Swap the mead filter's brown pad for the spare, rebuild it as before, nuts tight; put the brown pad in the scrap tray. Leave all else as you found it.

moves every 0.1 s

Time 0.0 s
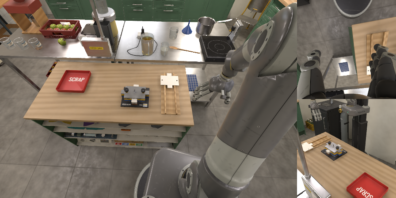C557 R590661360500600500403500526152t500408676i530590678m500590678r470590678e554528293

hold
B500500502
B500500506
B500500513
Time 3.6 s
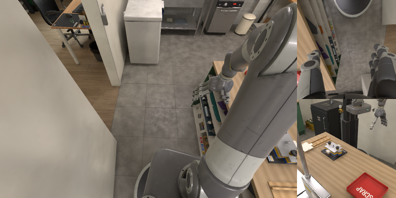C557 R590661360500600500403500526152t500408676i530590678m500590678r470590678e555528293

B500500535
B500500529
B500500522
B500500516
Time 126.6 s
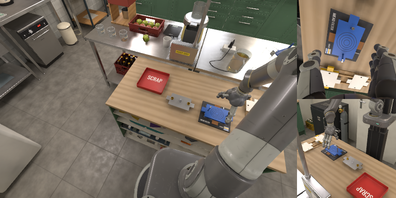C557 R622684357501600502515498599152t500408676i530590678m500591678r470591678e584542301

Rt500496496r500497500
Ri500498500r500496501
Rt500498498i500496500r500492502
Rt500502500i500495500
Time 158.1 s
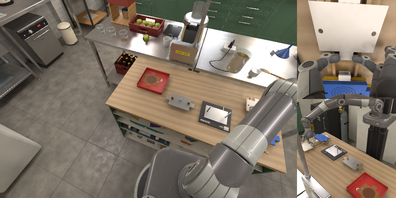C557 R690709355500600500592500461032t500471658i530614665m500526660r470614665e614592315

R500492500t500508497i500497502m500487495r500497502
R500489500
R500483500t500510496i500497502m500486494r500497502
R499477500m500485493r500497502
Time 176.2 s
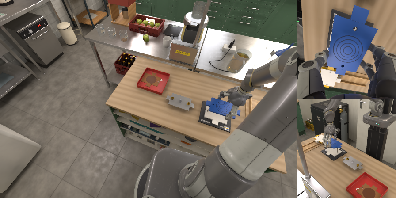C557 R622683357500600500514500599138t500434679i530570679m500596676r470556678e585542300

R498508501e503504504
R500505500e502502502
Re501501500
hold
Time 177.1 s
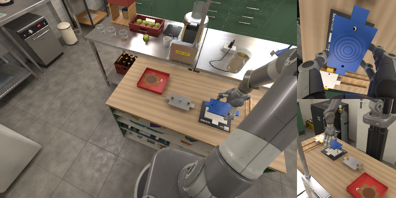C557 R622686357499600500514500599138t500434679i530570679m500596676r470556678e586543301

R501504499
R500503500499500500500
R499503500
R500503500
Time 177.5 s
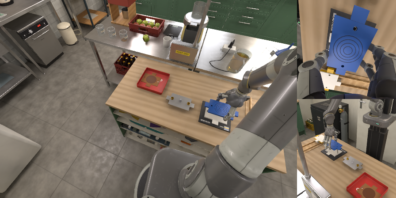C557 R622688357499600499515501599138t500434679i530570679m500596676r470556678e587544303

hold
hold
hold
R499502500501500500500
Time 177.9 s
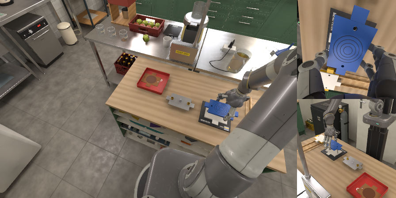C557 R622688357499600499515501599138t500434679i530570679m500596676r470556678e587545303

R499505500
R499506499
R499505500
R500503500
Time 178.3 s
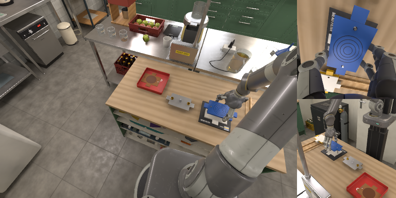C557 R622691357499600500515500599138t500434679i530570679m500596676r470556678e587546304

hold
hold
hold
R500502500
R500506500
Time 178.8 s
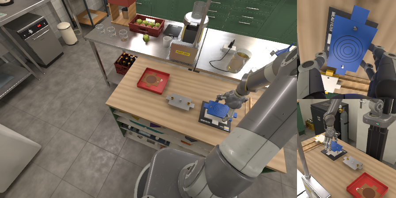C557 R622692357499600500515500599138t500434679i530570679m500596676r470556678e588546304

R501511500
R500515500
R500517500
R500517500
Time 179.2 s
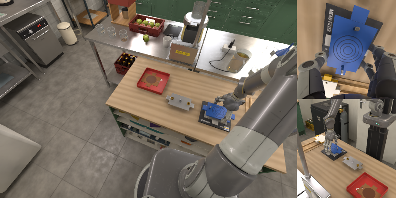C557 R622699357499600500515501599138t500434679i530570679m500596676r470556678e590550307

R500514500
R499512499
R499508500
R499506500
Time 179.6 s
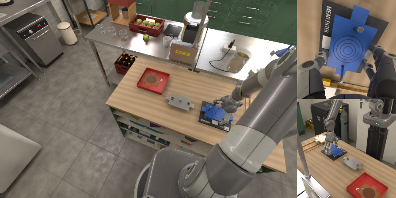C557 R622704357499600500515500599138t500434679i530570679m500596676r470556678e592554309

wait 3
R500501500i500489501r500489500
Rt500519502i500496501m500499500r500498501
Rt500501503i500516498m500498501r500523501
Rt500481500i500529494m500496502r500548492
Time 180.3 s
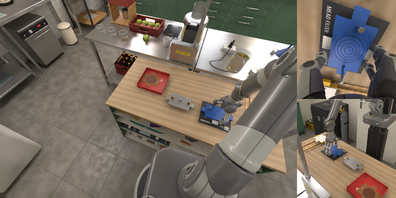C557 R622704356499600499515501599135t500437680i530575679m500595676r470562680e592554310

Rt500473497i500540485m500496502r500556482
Ri500534483r500539483
Rt500485495i500523485r500519487
Ri500514490r500512491
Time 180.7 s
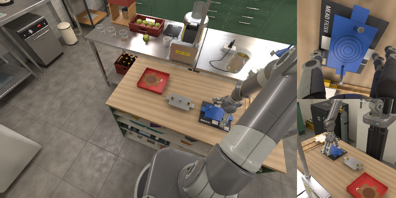C557 R622705357499600500515500599152t500411678i530617663m500592678r470617663e592554310

Ri500507495
R500499500t500502499i500503497m500495500
R500495499t500511499m500487500
R500489499t500511500m500491501
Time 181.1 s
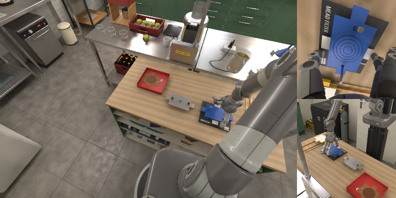C557 R622704357499600500515500599150t500412676i530622659m500586678r470625657e592553309

R500479500t500510499m500504500
R500471500t500508500
R500467500t500507500
R500467500t500506500m500501500
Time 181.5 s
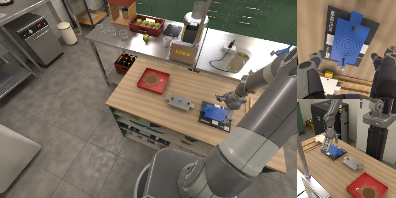C557 R622692357499600500515500599143t500424676i530619662m500590678r470625657e588546304

R503471498500502501500t500506499
R507477493500506501500t500505499
R515483484500516500500t500504500
R524487475500527500500
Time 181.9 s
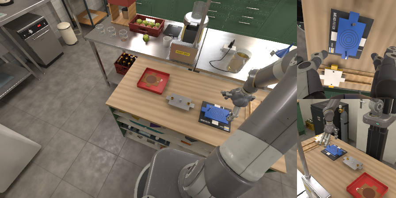C557 R625681353499600501527500596136t500430676i530619662m500590678r470625657e585541298

R533492465500537500500t500502500
R539497457499544500500t500503500
R542499455499546500500
R542500455500547500500t500502500
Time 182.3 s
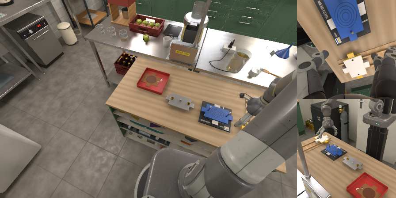C557 R639679338499600500574500568134t500432676i530619662m500590678r470625657e587539294

R542500455500547499500t500502500
R542501456499545499500
R537505460499540500500t500493501i500505496m500495502
R532511466499535500500t500503502i500502498m500479506r500497502
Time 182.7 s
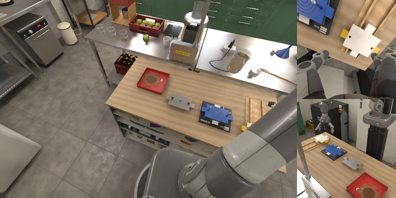C557 R660680316500600500600500495133t500433676i530620661m500589678r470625657e593542292

R525520473499527499500t500498500i500505495m500493500r500500499
R518527481500520499500t500504499i500504496m500494498r500501499
R511530489500512499500m500499496
R506528494500506499500t500503499m500493498
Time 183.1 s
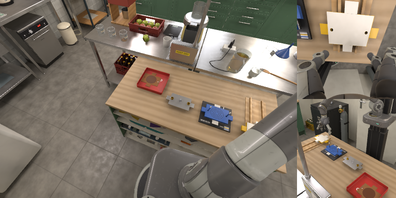C557 R669691307500600500593500463120t500434676i530620661m500577679r470625657e602550295

R501521497t500503500m500490499
R500513499t500505500m500489500
R499506500500500500500t500505500m500488500
Rt500505500m500488500
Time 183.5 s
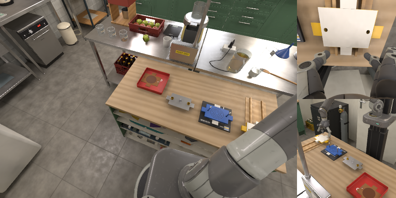C557 R669697306500600500592500461106t500437676i530620661m500566678r470625657e605554296

Rt500505500m500488500
Rt500505500m500488500
Rt500506500m500488497
Rt500507500m500488492
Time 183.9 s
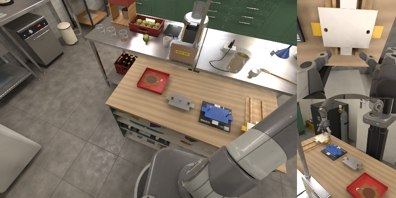C557 R669698306500600500592500461083t500443676i530620661m500549677r470625657e605554296

Rt500508500m500487486
Rt500508497m500495492
Rt500511490m500496493
Rt500512486m500498495
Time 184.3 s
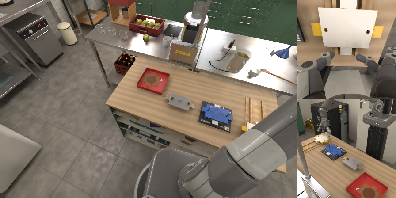C557 R669697306500600500592500461064t500451675i530620661m500538666r470625657e605554296

Rt500513488m500495498r500499501
Rt500515497i500502499m500483493r500495504
Rt500496504i500505496m500500499r500500499
Rt500496500m500504499r500501499
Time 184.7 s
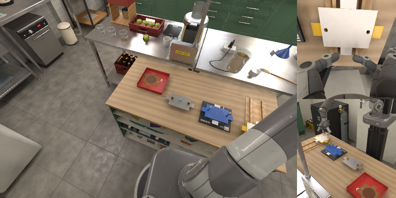C557 R669697306500600500592500461036t500467664i530621660m500526660r470622659e605554296

R500502500t500497495m500507501
R501507501t500499494m500504500
R501511501t500499497
R500513501t500499499
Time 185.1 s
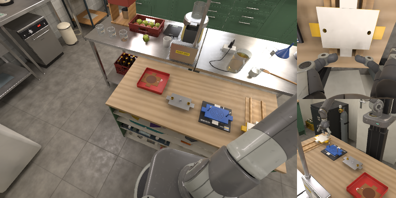C557 R669700307500600500592500461048t500463659i530624657m500534661r470625657e606556297

R500513500
R500511500
R500507500500499499500
hold
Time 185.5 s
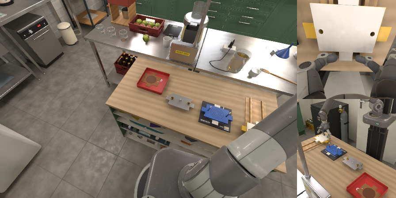C557 R669705307500600500592500461049t500463659i530624657m500535661r470625657e608559297

R499500500
hold
hold
Rt500507499m500492499
Rt500512499m500488499
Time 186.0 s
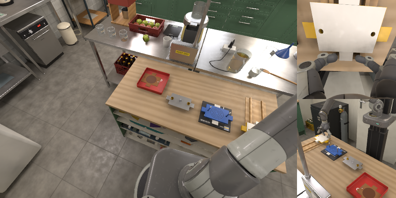C557 R669705307501600500592499462047t500464659i530624657m500534661r470625657e608559297

hold
Rt500506500m500495500
Rt500501499m500496499
Rt500502498i500498502m500494497r500496503
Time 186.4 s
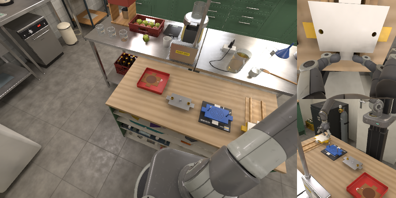C557 R669705307501600500592499462032t500471659i530624657m500526661r470625657e608559297

Rt500503498i500497503m500492497r500494505
Rt500505498i500496504m500492497r500493506
Ri500496503m500491497r500495504
Rt500506497m500490496r500495504
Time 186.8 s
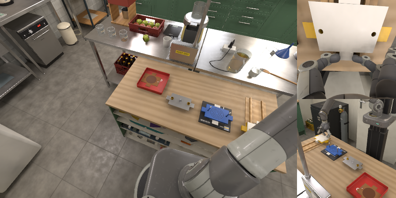C557 R669705307501600500592499462032t500471659i530619662m500526660r470618663e608559297

Rt500507497i500499501m500489496r500496503
R500499500m500489495r500496503
R500496500
R500492500t500508496i500500499m500487494r500497502
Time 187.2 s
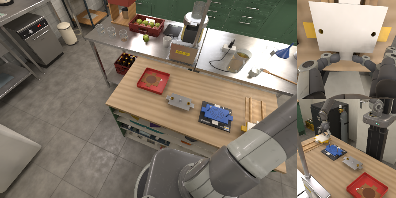C557 R669705307500600500592499462032t500471659i530617664m500525660r470614666e608558297

R500488500
R500483500t500510496i500499501m500485494r500497502
R500475500t500510495i500493505m500485493r500497502
R499470500
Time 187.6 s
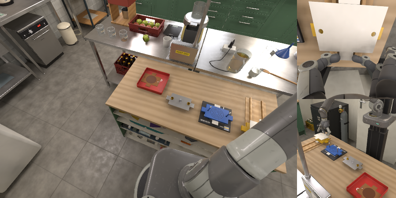C557 R669698307501600500592499462031t500471659i530617664m500525660r470611668e604553296

R497468501500500501500t500511494i500497502m500483492r500497502
R493470504i500497502m500482492r500497502
R487473508
R477479515t500512494i500496502m500481491r500497502
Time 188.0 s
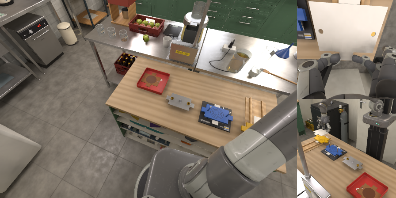C557 R667685308500600500592500461031t500471659i530610668m500525660r470608670e596545294

R466485521t500513494i500497502m500480490r500497502e475483501
R459492526i500496502r500497502
R456497528t500514493i500495503m500479489r500497501
R455500529m500478489r500498501
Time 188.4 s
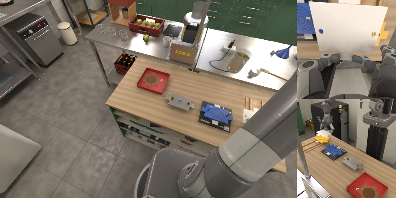C557 R649679319500600500592500462031t500471659i530605671m500525660r470604672e584539296

R454500529t500515492i500495502m500477488r500497501
R455500528500499500500i500496502r500495502
R454500528t500516492i500495502m500476487r500494503
R456502528i500496502r500495502
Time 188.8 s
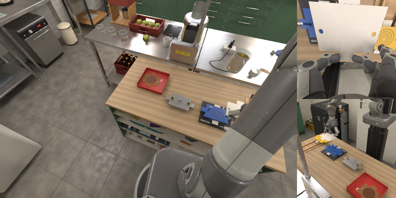C557 R628679332501600500593499462031t500471659i530599674m500525660r470599674e572535299

R458505526i500496502
R465510522
R476515515t500515492i500498501m500477488r500499501
R487517508
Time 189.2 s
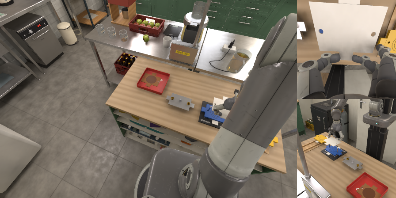C557 R614682341501600500593499462031t500471659i530596676m500525660r470596675e566536304

R495515503m500478488r500499501
R499510501
Rm500478489
hold
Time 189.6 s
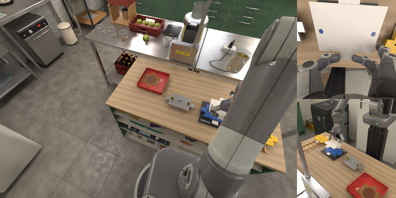C557 R612688342500600500593499462031t500471659i530595676m500525660r470595676e567539307

hold
hold
hold
R501503500498499501500
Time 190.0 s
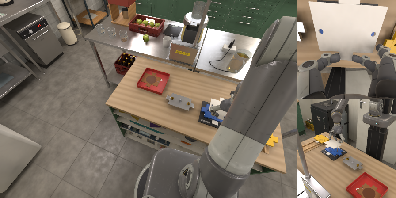C557 R612688342500600499593500462031t500471659i530595676m500525660r470595676e567538307

R501506500496499502500
R501507500496499502500
R501506500
R500505500
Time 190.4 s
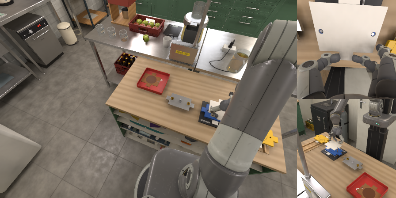C557 R612691342498600495593500464031t500471659i530595676m500525660r470595676e568542310

R500504500
hold
hold
hold
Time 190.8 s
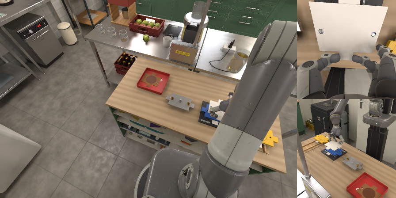C557 R612692342498600495593500464031t500471659i530595676m500525660r470595676e568542311

R499502499
R499505500500501500500
R500506500
R500506500
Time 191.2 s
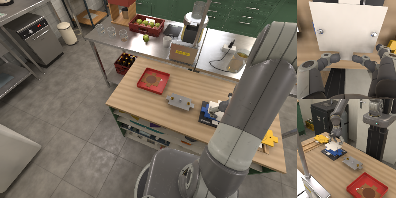C557 R612694342498600495593500463031t500471659i530595676m500525660r470595676e569543312

R500504500
hold
hold
hold
R500503500
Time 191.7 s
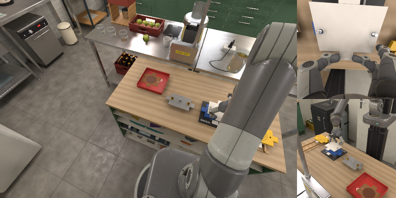C557 R612695342498600495593500463031t500471659i530595676m500525660r470595676e569544312

R500507500
R500512500
R500516500
R500516500
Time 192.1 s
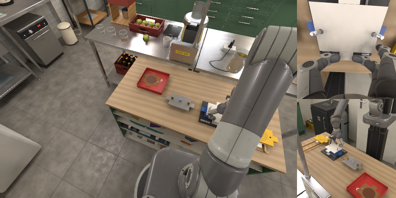C557 R612701342498600495593500463031t500471659i530595676m500525660r470595676e571547315

R500514500
R500510500
R500507500
R500503500
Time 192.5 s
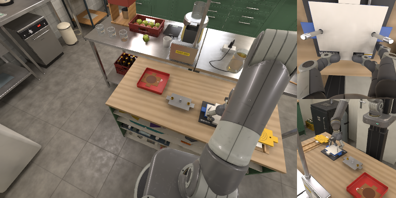C557 R612705342498600495593500463031t500471659i530595676m500525660r470595676e574550317

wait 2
Rt500507496m500488495
Rt500500501m500499500
Rt500498500m500501500
Rt500497500m500503500
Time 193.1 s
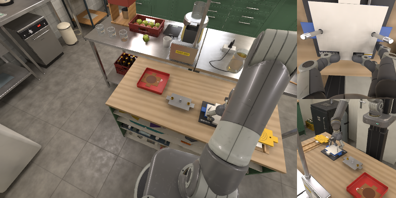C557 R612705342498600495593500463032t500470659i530595676m500525660r470595676e574550317

Rt500495500m500505500
Rt500492500i500508496m500509500r500509496
Rt500494500i500517491r500517491
Ri500517490r500519489
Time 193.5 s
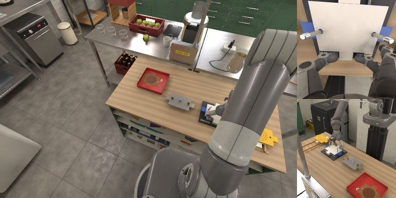C557 R612705342498600495593500463047t500463659i530606671m500534661r470606671e574550317

Ri500516489r500515490
Ri500514489r500512491
Ri500511491r500510492
R500499500r500507494
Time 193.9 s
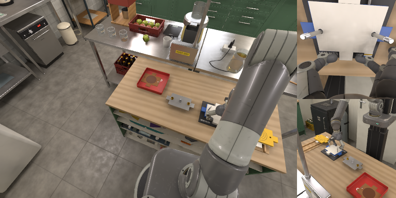C557 R612705342498600495593500463049t500463659i530622659m500535661r470622660e574550317

R500497500i500503497r500504496
R500495500i500502499
R500488500r500503497
R500477500r500503497
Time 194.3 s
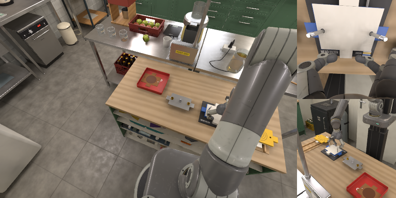C557 R612701342498600495593500463049t500462659i530625656m500535661r470621660e572548316

R499469499r500503497
R499466499r500503497
R501467500500498500500r500503497
R504472499500497500500r500503497
